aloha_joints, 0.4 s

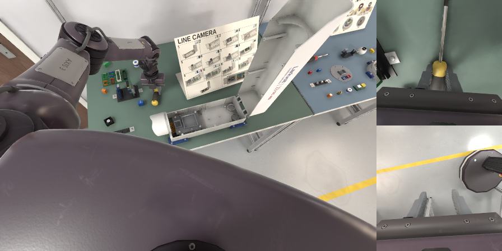R joints 47 133 -97 121 -41 5 48, 107 -541 1047, 0 0 -100, -50 86 0, 50. L joints 73 31 -124 44 -50 19 -48, 545 363 865, -4 -1 -100, 31 -95 0, 27. Torso joints 913. Base. Head 20 66. Camera 110 19 1600, 38 14 -91, 34 -94 0
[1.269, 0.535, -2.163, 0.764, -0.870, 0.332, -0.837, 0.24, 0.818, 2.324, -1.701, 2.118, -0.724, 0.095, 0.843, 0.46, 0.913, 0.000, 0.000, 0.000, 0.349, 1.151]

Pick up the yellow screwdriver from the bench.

[1.370, 0.638, -2.099, 0.973, -0.958, 0.275, -0.760, 0.16, 0.818, 2.325, -1.703, 2.117, -0.723, 0.096, 0.841, 0.46, 0.913, 0.000, 0.000, 0.000, 0.348, 1.151]
